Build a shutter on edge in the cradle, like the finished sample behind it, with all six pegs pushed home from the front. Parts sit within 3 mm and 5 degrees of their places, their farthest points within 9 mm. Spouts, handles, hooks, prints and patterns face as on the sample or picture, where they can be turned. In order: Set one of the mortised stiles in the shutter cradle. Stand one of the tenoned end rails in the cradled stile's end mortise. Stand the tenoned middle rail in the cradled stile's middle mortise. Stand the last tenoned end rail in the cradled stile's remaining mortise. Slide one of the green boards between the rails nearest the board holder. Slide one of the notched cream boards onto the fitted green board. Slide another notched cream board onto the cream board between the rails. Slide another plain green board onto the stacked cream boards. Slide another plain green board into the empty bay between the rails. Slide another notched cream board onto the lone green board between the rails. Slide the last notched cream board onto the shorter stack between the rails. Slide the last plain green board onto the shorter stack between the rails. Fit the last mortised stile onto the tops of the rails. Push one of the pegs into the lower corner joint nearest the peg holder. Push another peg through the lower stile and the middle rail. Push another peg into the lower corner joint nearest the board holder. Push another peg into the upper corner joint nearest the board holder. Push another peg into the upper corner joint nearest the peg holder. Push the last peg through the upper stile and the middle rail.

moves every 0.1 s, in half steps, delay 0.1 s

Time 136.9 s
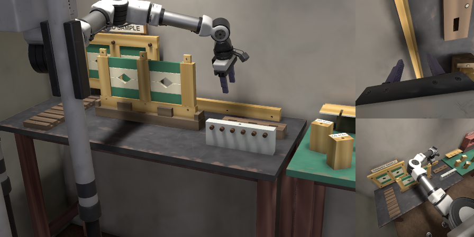C522 R544635644515595527456531416060e446555623

R513546508504500499500
R504524507
R499508503
hold
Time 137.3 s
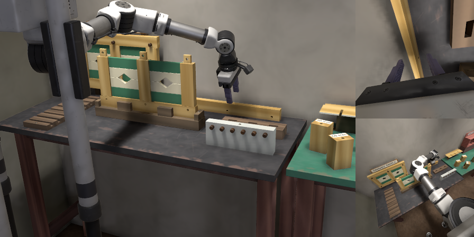C522 R546643645515594529456533417060e451561621

hold
hold
hold
Re510474493
Re520454487
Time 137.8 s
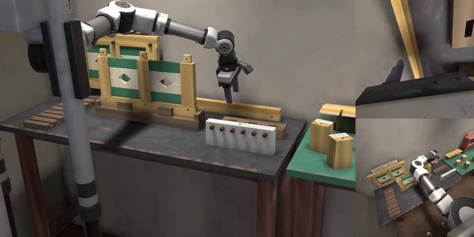C522 R546643645515594529456533417060e451561622

R502498499e526444481
Re530444476
R500500500e530446473
Re527452473
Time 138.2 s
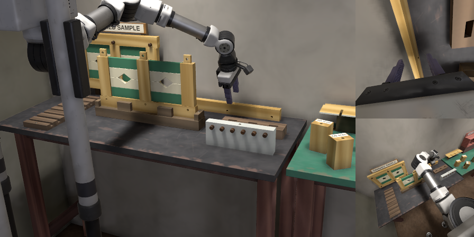C522 R546643645515594530456533417060e456551618

Re520468480
hold
hold
R502514506e500520507
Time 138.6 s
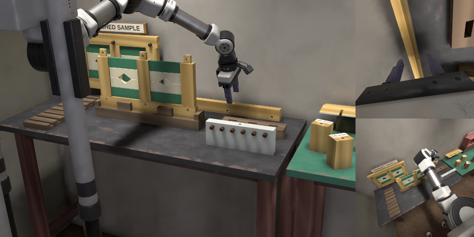C522 R546643645515594529456533417060e460544614

R505530511e497542514
R507546515e496564519
R506552517e500564514
R507546515
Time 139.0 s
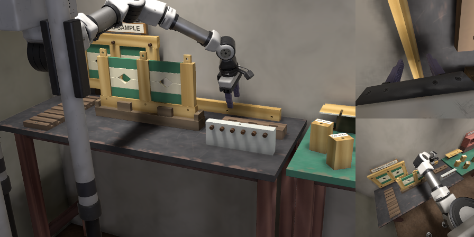C522 R547650648515594529456533417060e459551616

R507534510
R503518505
hold
hold
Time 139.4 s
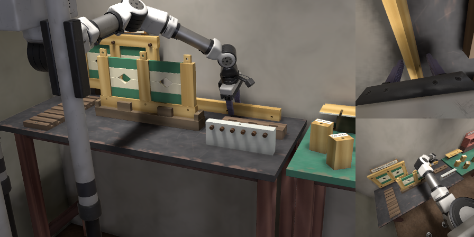C522 R548656649515594529456533417060e461559617

R500498500500500500460
R500500500500500500460
R500500500500500500460
R500500500500500500460
R499502498500500500460
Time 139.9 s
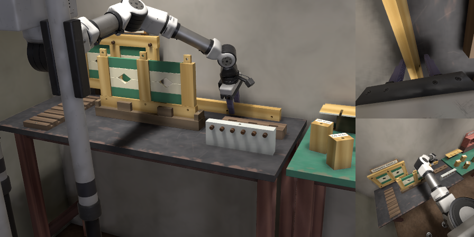C522 R548656650515594530456533417042e461558617

R499502498500500500472
R500508500
hold
hold
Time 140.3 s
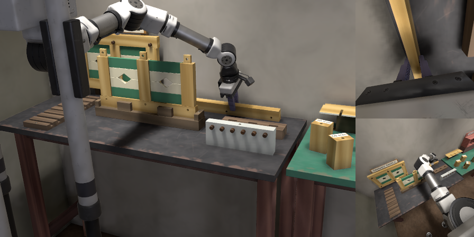C522 R548655649515594530456533417024e461558617

hold
hold
R500488500
R496464501498500501500
R476432499497500502500
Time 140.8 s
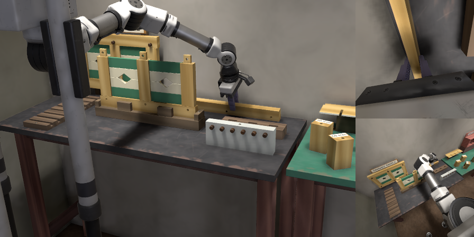C522 R548653649515594529456533417024e460558617

R453414494493500504500
R435414492492500505500e428450521
R424422492492500505500e416456521
R416428492491500504500e408462519
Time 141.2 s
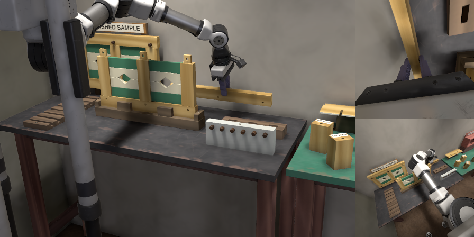C522 R538637648512596525455527415024e451547619

R415426491491498504500e409466514
R415426491492498505500e408478512
R415426491490500507500e408486509
R416426492490500507500e410496508
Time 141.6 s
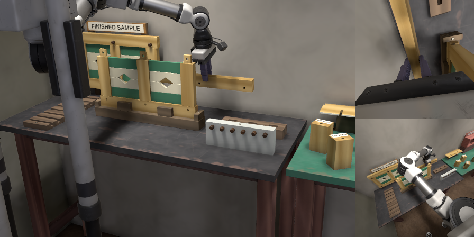C522 R521623647509598519455521413024e432541623

R416424492492500505500e411504506
R418424491492498505500e416502500
R418424491491498504500e424492492
R420422490489500505500e428498492
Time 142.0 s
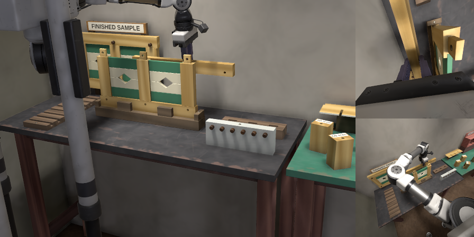C522 R504607645506599513455514412024e413540624

R420420490490500507500e433494489
R420422490492500505500
R420424490492498505500
R420434487492498505500
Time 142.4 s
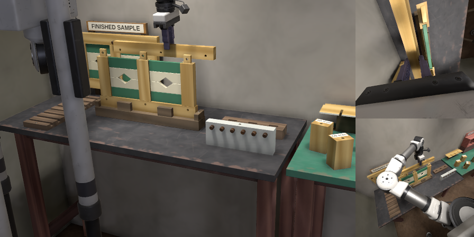C522 R487592644503600506455507411024e399538622

R427448488492500505500
R444476491
R462500493497500502500
R481520496
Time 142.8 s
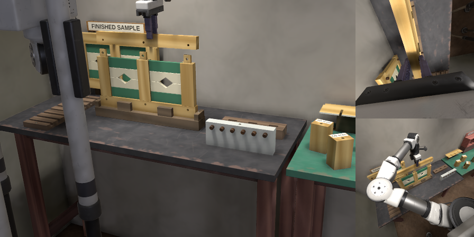C522 R474584641500600502455502411024e388534617

R494526499
R500518500
hold
hold
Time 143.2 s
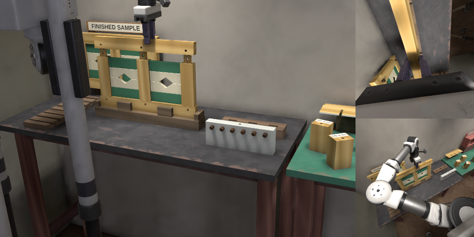C522 R472588641500600501455501411024e386536617

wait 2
R500498500504500499500
R500496500508500497500
R500496500511500495500e482504495
R499496498513500494500e479514497
